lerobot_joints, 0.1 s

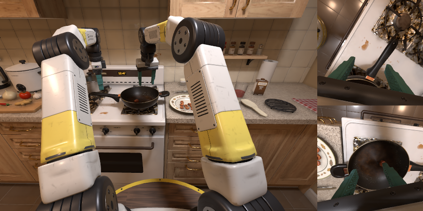R joints -22 41 3 60 -13 66 7, 738 84 213, 27 10 -96, -33 94 0, 63. L joints 16 42 9 49 -18 81 -78, 738 353 200, 12 6 -99, 93 35 13, 77. Camera -44 3 516, 86 1 -51, 1 -100 0
{"right_j1.pos": -21.9, "right_j2.pos": 40.9, "right_j3.pos": 3.3, "right_j4.pos": 60.1, "right_j5.pos": -12.6, "right_j6.pos": 66.0, "right_j7.pos": 7.5, "right_grip.pos": 57, "left_j1.pos": 16.3, "left_j2.pos": 41.9, "left_j3.pos": 9.4, "left_j4.pos": 49.0, "left_j5.pos": -17.6, "left_j6.pos": 80.8, "left_j7.pos": -78.3, "left_grip.pos": 70}

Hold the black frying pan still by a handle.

{"right_j1.pos": -23.2, "right_j2.pos": 46.6, "right_j3.pos": 4.0, "right_j4.pos": 54.2, "right_j5.pos": -12.9, "right_j6.pos": 64.3, "right_j7.pos": 6.6, "right_grip.pos": 55, "left_j1.pos": 17.2, "left_j2.pos": 45.6, "left_j3.pos": 11.0, "left_j4.pos": 44.5, "left_j5.pos": -18.7, "left_j6.pos": 80.2, "left_j7.pos": -87.4, "left_grip.pos": 70}
